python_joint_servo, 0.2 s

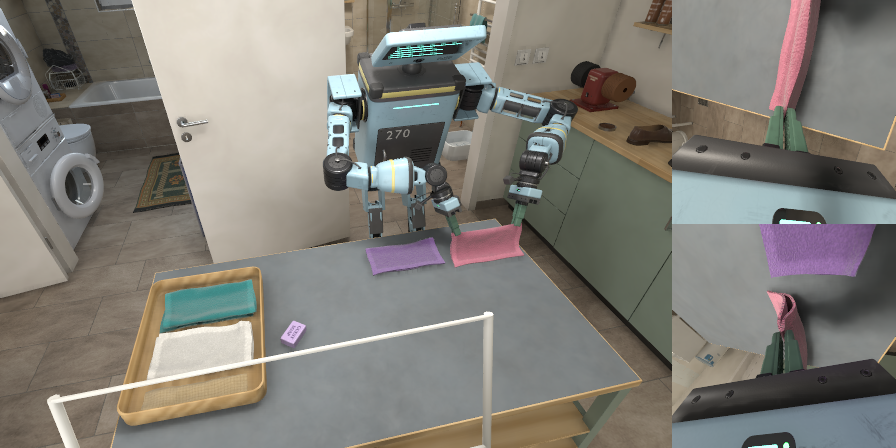R joints 88 18 -87 100 -129 68 -9, 505 35 100, 41 31 -86, -90 -1 -43, 5. L joints 89 62 -88 113 69 -52 -39, 501 252 99, 40 -30 -86, -91 0 -42, 5. Torso joints 482. Base. Camera 1446 -496 910, -79 11 -60, 17 98 -4
right.servo_j([1.541, 0.319, -1.520, 1.739, -2.254, 1.195, -0.165])
right.gripper.move(0.005)
left.servo_j([1.550, 1.090, -1.532, 1.971, 1.202, -0.910, -0.685])
left.gripper.move(0.005)
torso.move(0.482)
base.move(0.000, 0.000, 0.000)

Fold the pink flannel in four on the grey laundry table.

right.servo_j([1.504, 0.334, -1.557, 1.821, -2.389, 1.204, -0.081])
right.gripper.move(0.006)
left.servo_j([1.489, 1.135, -1.542, 2.053, 1.050, -0.844, -0.595])
left.gripper.move(0.006)
